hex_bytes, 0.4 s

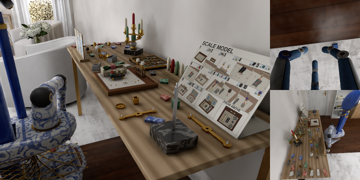R -584 1107 1514, 0 100 0, -97 0 25, 46, tips 0 -31 147, 27 15 147, -27 16 147. Base. Camera 1231, 0 40 92, 100 0 0

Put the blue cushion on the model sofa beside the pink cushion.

7FA7F986C800800800AC5800800800800800800800800800800800800
